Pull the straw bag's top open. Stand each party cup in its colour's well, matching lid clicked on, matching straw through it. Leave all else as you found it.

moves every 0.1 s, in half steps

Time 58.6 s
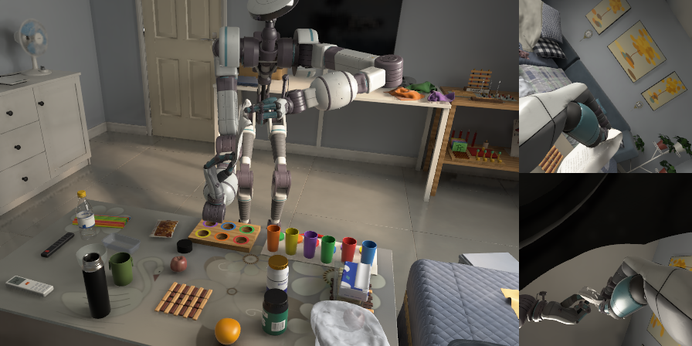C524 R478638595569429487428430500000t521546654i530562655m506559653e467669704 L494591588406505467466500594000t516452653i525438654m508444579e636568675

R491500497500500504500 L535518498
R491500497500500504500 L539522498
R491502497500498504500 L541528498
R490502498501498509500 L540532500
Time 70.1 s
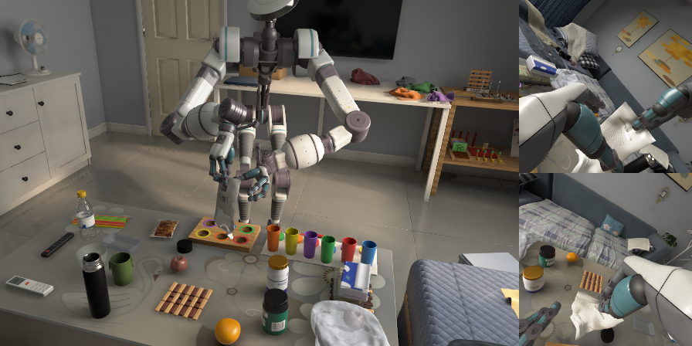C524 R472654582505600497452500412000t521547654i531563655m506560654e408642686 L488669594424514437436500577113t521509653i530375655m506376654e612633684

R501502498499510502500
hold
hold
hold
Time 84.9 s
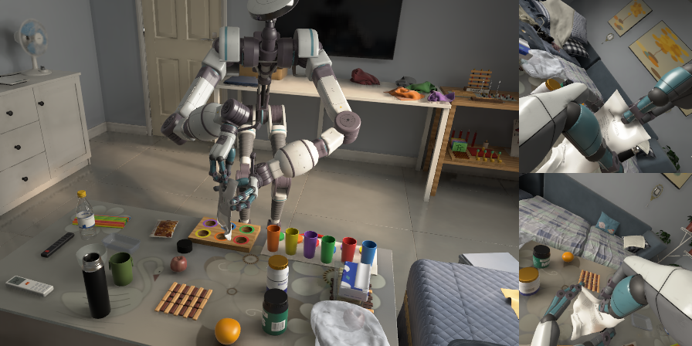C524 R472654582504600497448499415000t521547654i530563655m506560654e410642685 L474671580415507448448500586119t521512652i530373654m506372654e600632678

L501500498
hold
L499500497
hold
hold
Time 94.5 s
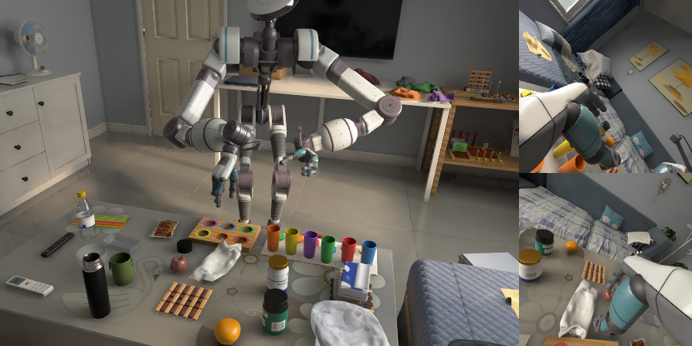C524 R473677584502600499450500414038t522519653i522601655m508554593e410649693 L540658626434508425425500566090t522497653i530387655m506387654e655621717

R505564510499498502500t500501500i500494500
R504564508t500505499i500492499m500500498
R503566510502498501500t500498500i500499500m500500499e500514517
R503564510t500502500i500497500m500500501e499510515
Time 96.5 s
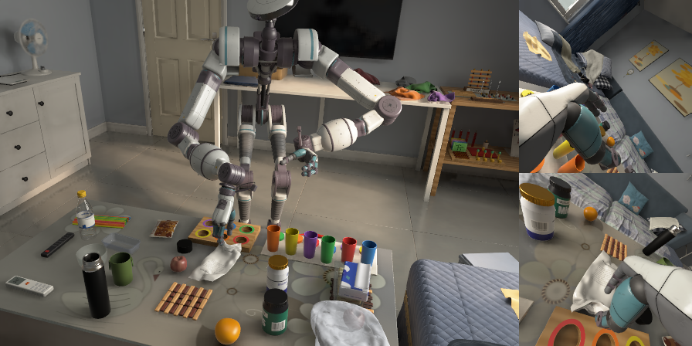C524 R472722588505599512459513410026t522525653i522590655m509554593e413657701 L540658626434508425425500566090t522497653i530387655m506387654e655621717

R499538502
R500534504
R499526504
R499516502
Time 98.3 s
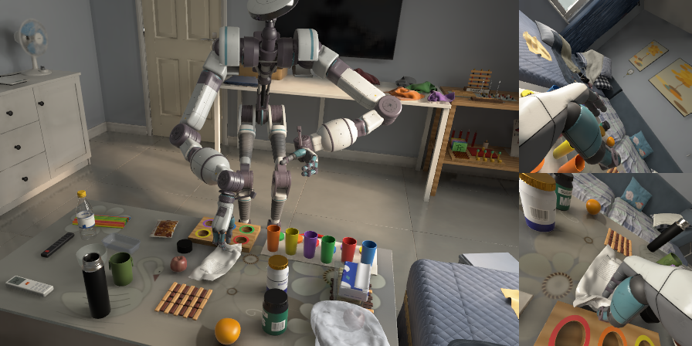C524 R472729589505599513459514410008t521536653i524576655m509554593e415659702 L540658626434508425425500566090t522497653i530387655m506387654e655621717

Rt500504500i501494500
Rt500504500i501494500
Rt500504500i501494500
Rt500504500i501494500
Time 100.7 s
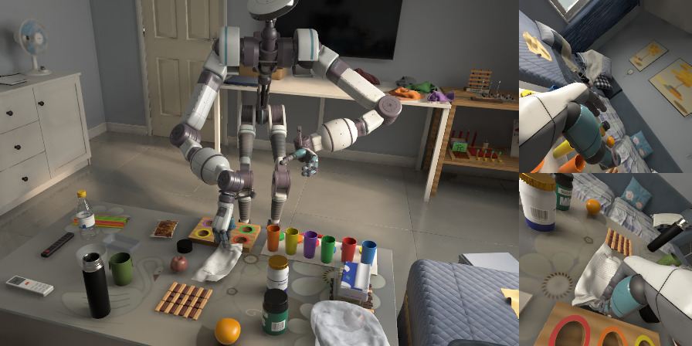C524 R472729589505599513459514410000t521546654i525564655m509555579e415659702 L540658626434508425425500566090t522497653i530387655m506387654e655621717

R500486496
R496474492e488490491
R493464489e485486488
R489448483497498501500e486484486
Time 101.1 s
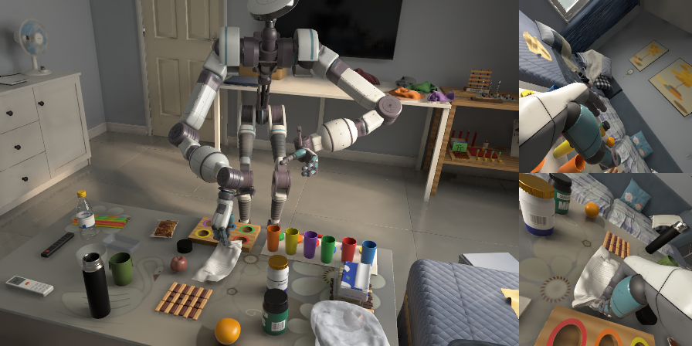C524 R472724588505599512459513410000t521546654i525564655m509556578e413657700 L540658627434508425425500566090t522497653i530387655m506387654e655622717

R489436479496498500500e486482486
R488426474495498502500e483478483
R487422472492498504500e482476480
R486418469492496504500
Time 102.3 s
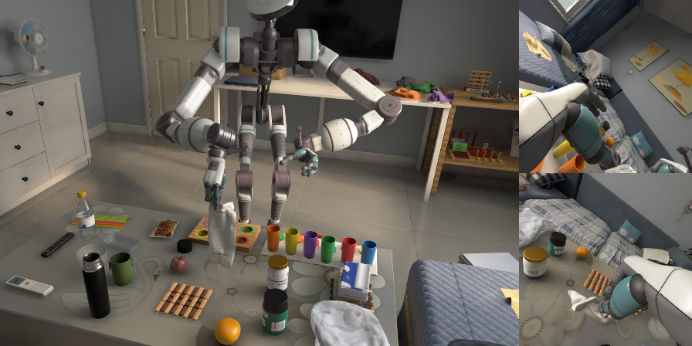C524 R466673571500600500476500403000t521546654i525564655m509556578e402640688 L540658626434508425425500566090t522497653i530387655m506387654e655621717

R505418487500474500500e479458477
R506424489500472500500
R505430491501470498500
R508442496501466498500
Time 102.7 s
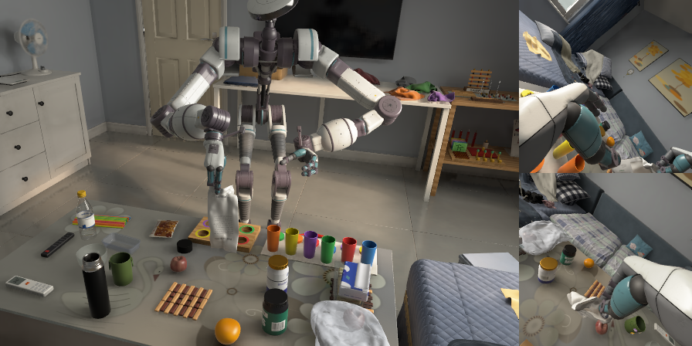C524 R467656569499600500497500400000t521546654i525564655m509556578e399632683 L540658627434508425425500566090t522497653i530387655m506387654e655621717

R508452501501464498500
R508458501500464500500
R510460502500464500500
R509460503501464498500
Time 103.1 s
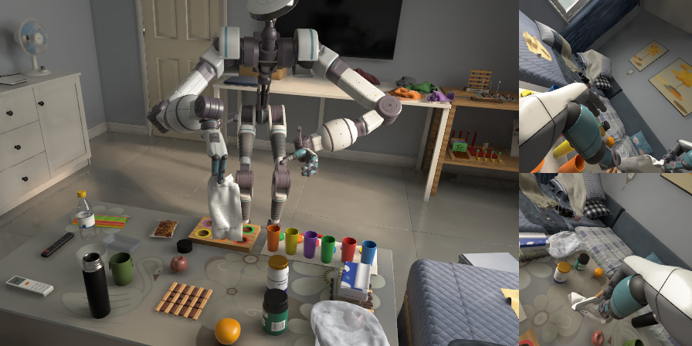C524 R469647569499600500524500403000t520546654i525564655m509556578e395626681 L540658627434508425425500566090t522497653i530387655m506387654e655621717

R509460503501462498500
R507460503501462498500
R510458502501462498500
R509460503501464498500
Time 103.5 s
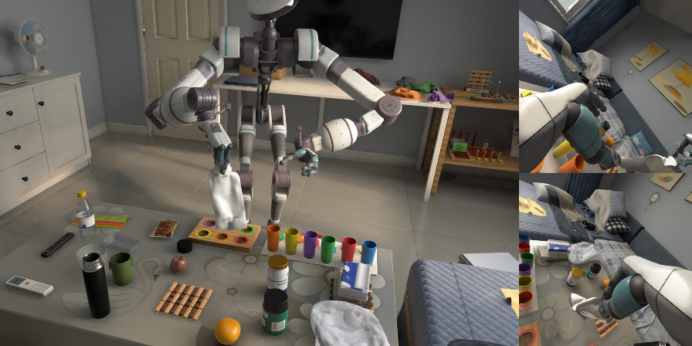C524 R471638570500600500550500413000t520546654i525564655m509556578e394621679 L540658627434508425425500566090t522497653i530387655m506387654e655621717

R509460503500464500500
R509460503500462500500
R510460502502462501500
R510460502503462499500
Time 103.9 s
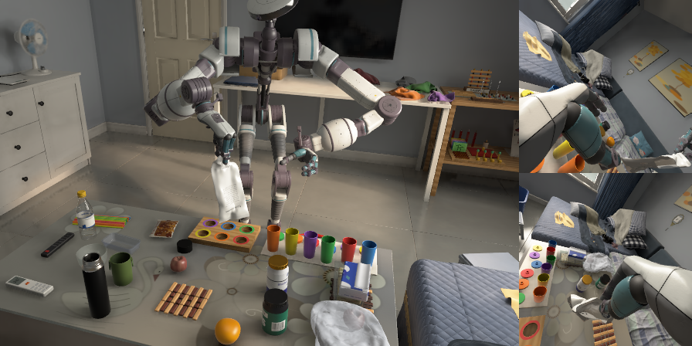C524 R473629571499600499572500431000t519546654i526564655m509556578e395616675 L540658627434508425425500566090t522497653i530387655m506387654e655621717

R510460502501464498500
R507464503500468500500
R507468503500472500500
R506478502502480501500
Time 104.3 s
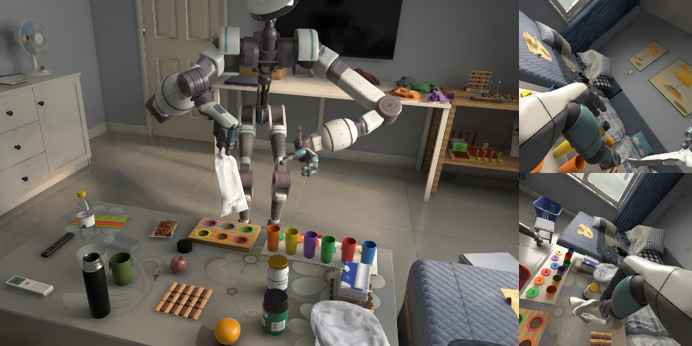C524 R475621571500600499587500450000t518547654i526564655m509556578e398612670 L540658627434508425425500566090t522497653i530387655m506387654e655621717

R504486501502488501500
R500494500500494500500
hold
hold
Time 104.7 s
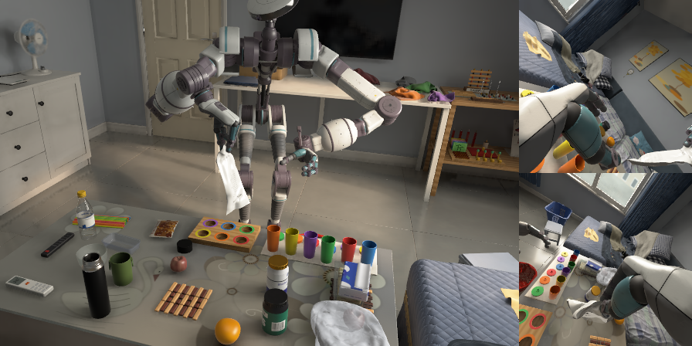C524 R475620572500600499590500456000t518547654i526564655m509556578e400610669 L540658626434508425425500566090t522497653i530387655m506387654e655621717

hold
hold
hold
hold
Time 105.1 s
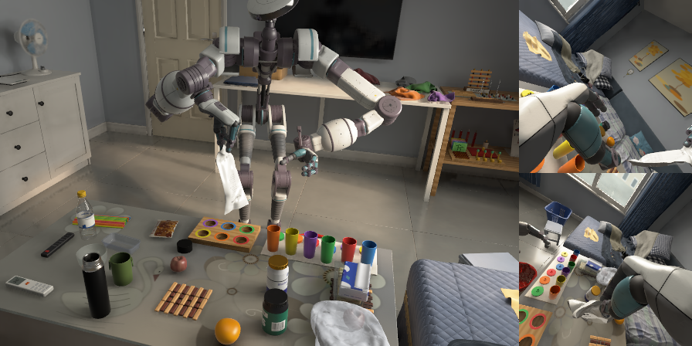C524 R475620572500600500590500456000t518547654i526564655m509556578e400610669 L540658626434508425425500566090t522497653i530387655m506387654e655621717

hold
hold
hold
hold
hold
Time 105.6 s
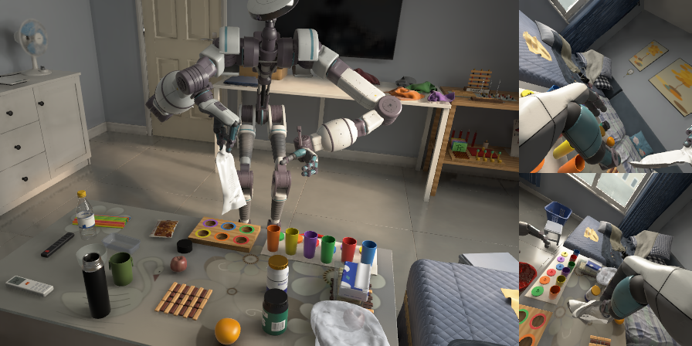C524 R475620572500600500590500456000t518547654i526564655m509556578e400610669 L540658626434508425425500566090t522497653i530387655m506387654e655621717

Lt500503500i498496500m500512498
Lt500507500i495492500m500538483
Lt501510500i493487499m501551460
Lt500512499i493492499m502544446
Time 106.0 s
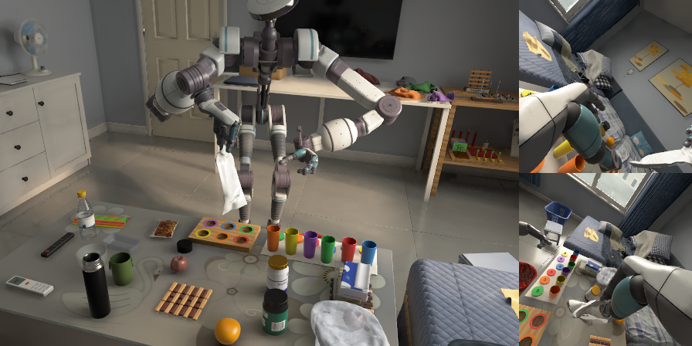C524 R475620572500600500590500456000t518547654i526564655m509556578e400610669 L540658626434508425425500566082t522504653i526378655m506424637e655621717

Lt500509499m502522458
Li499500500
Lt500503499i500497499m501501493
Lm500500497
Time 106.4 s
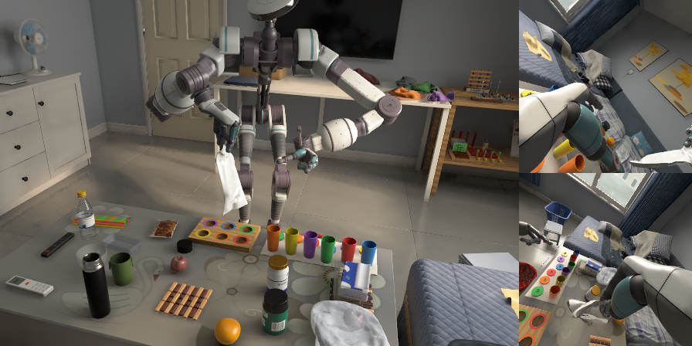C524 R475620572500600500590500456000t518547654i526564655m509556578e400610669 L540658627434508425425500566083t521513652i522373654m508446595e655621717

Lt500501500i500497499
L499500497498500499500t500492502i500509502
L499500497495500496500t500488502i500513502
L497500497493502491500t500486501i499515501
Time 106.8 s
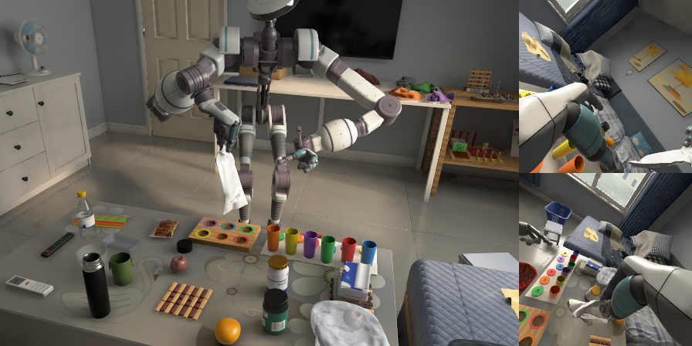C524 R475620572500600500590500456000t518547654i526564655m509556578e400610669 L540658626434508425425502566074t522507653i522379655m508446593e654622717

L493502495486502486500t500488500i500512500
L490500492479502482500t500490500i500510500
L486502491477502476500t500490500i500510500
L487500489476502474500t500490500i500511500e484506481
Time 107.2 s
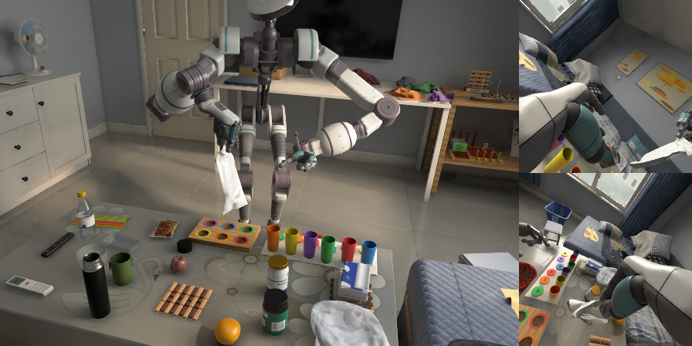C524 R475620572500600500590500456000t518547654i526564655m509556578e400610669 L538658625434507425427521566053t522493654i522394655m508446593e652624715

L487500489474502473500t500490500i500511500e484504479
L487500489471502474500t500490500i500511500e484504479
L486500491473502475500t500490500i500505500
L488500491474502473500t500491500i500505500
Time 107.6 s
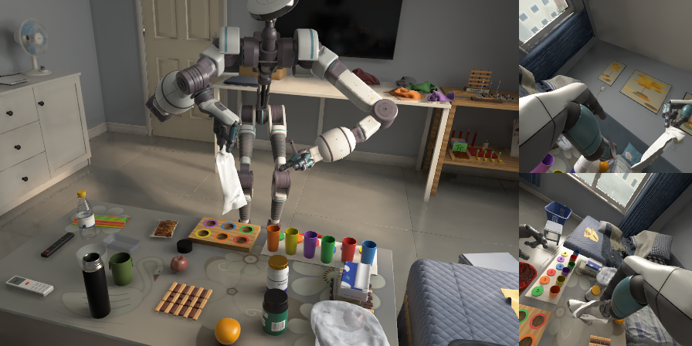C524 R475620572500600500590500456000t518547654i526564655m509556578e400610669 L535658622435505425435547560034t522481654i522406655m508446593e649624711

L487500489474502473500t500496499i501508499m500500499
L487500489473502475500t500502500i500501500m501500500
L487500489473504475500t499500500i500501500m500500501
L487502489474504473500t500495500i500504500m500499500e489492479
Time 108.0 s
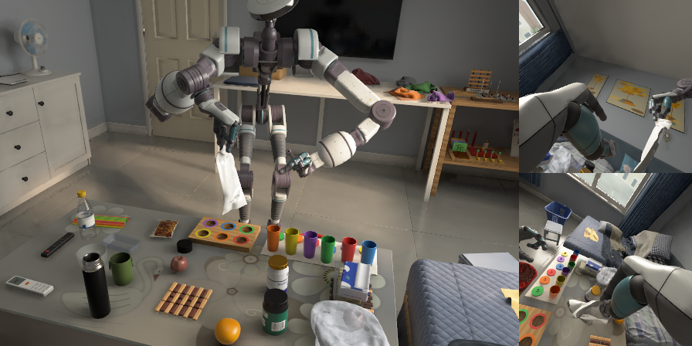C524 R475620572500600500590500456000t518547654i526564655m509556578e400610669 L533658620434503425448570549030t521478653i522409655m509446593e646625708

L487502489474502473500t501484497i502516497m500500497e488490476
L487500489474502473500t500498500i499499500m500499500
L489500489474502473500i499494501m500500501
L489500489474502473500
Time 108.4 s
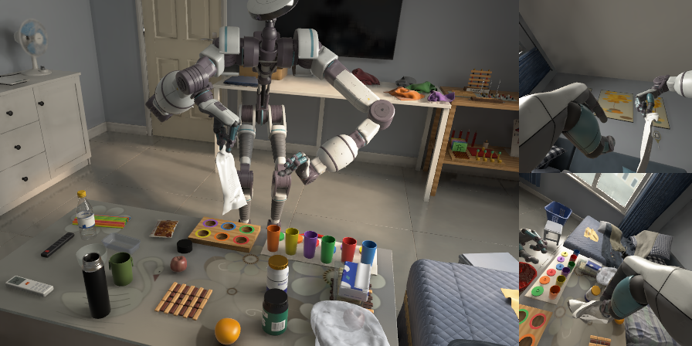C524 R475620572500600500590500456000t518547654i526564655m509556578e400610669 L530658618434502425464587534022t521472653i522413654m509445592e644623703

L487500489474504473500
L487500489474504473500e490486475
L487500489474504473500e490484475
L487500489474502473500e491486479
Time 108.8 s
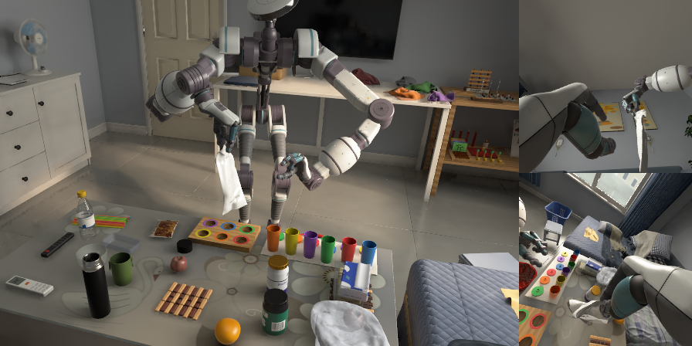C524 R475620572500600500590500456000t518547654i526564655m509556578e400610669 L527658616432501426484597516026t521474653i522410655m509445593e642621699

L487500489474502473500e491484479
L486502491474504473500
L486502486474504473500
L484504486476502472500
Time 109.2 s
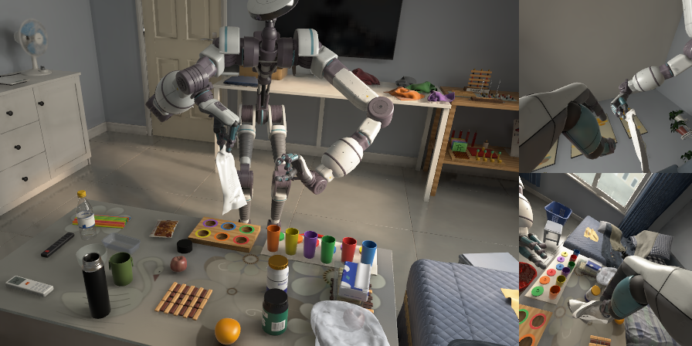C524 R475620572500600500590500456000t518547654i526564655m509556578e400610669 L524659613431500427504600496026t521474653i522410655m509445593e640618695

L484502486476502472500
L481504487476502472500e492476476
L481504487474502471500
L481502487474502471500
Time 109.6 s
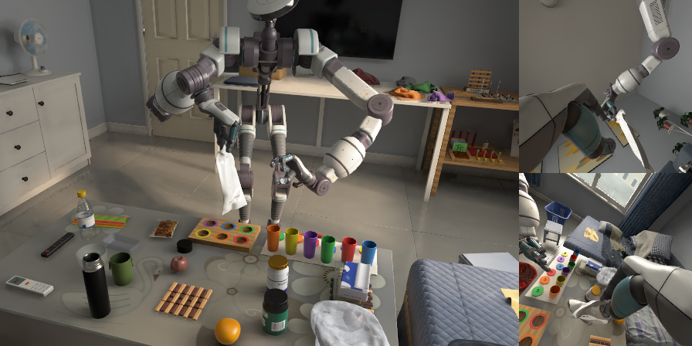C524 R475620572500600500590500456000t518547654i526564655m509556578e400610669 L520659610431501428524594478026t521474653i522410655m509445593e638614690

L484504486477504470500
L482504485477504470500
L482502485474502471500e491468478
L481504487476502472500e491468478
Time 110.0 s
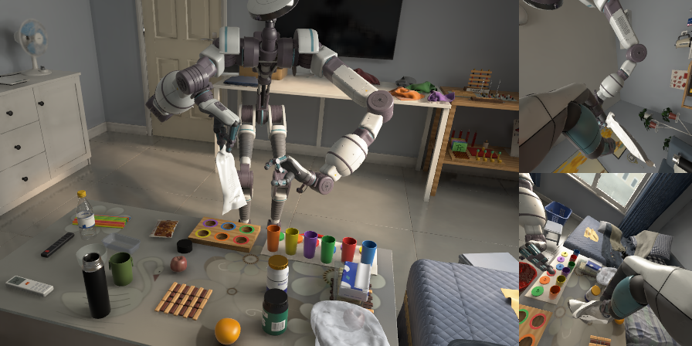C524 R475620572500600500590500456000t518547654i526564655m509556578e400610669 L516660607430502429543581460026t521474653i522410655m509445593e636609686

L481504487476502472500e493468478
L481506487477502470500
L482504485477502470500
L482500485476502472500
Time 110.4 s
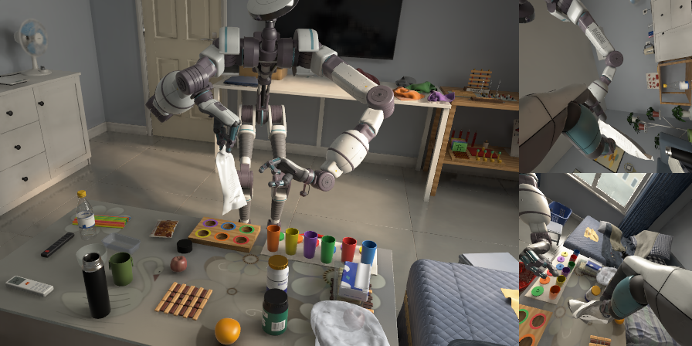C524 R475620572500600500590500456000t518547654i526564655m509556578e400610669 L512661604430504429557562447026t521474653i522410655m509445593e634603682

L483504487476504472500
L483504487475504469500
L481504487475502469500e491462479
L480502486476502472500
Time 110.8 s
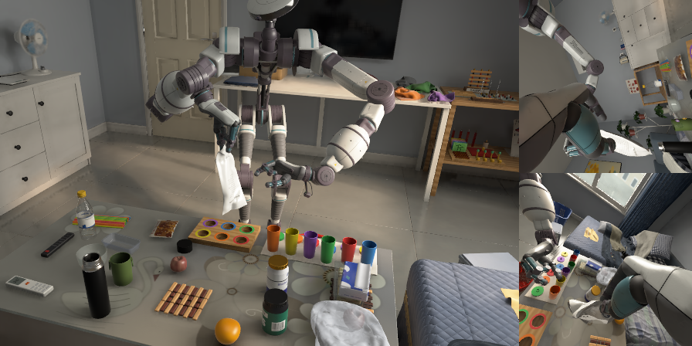C524 R475620572500600500590500456000t518547654i526564655m509556578e400610669 L508662601430506429567537436026t521474653i522410655m509445593e633596678

L481504487476502472500
L483504487477502470500
L481502487477502470500
L480504486477502470500
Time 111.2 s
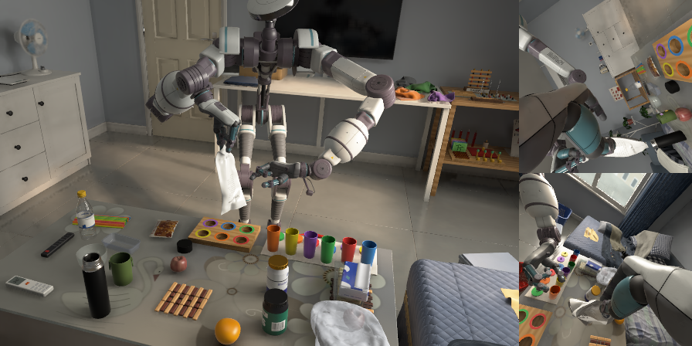C524 R475620572500600500590500456000t518547654i526564655m509556578e400610669 L504663598430508429571511431026t521474653i522410655m509445593e631590674

L480504484474502471500e482464480
L481504482474502471500
L479504482476502472500
L477504481478502473500
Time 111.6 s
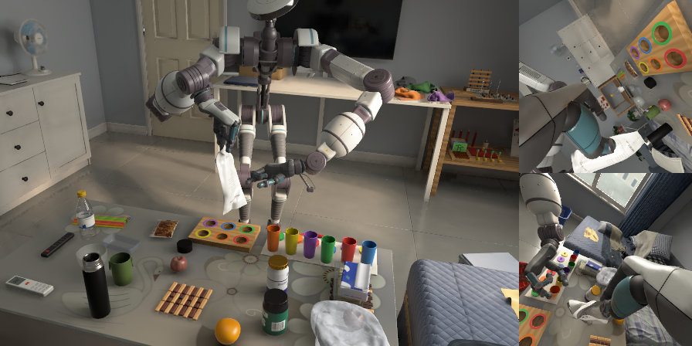C524 R475620572500600500590500456000t518547654i526564655m509556578e400610669 L500664595431508429570482430026t521474653i522410655m509445593e627583671

L478502479479502475500
L483502483484502481500
L487500489488502487500
L494500493
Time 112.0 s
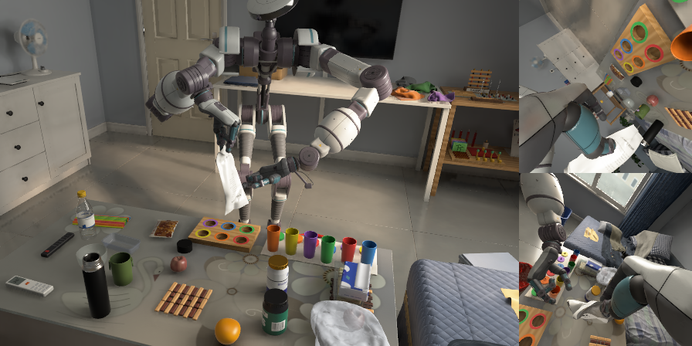C524 R475620572500600500590500456000t518547654i526564655m509556578e400610669 L496665591431509429565464433026t521474653i522410655m509445593e622580667

L499500497499500497500
hold
hold
L495500496
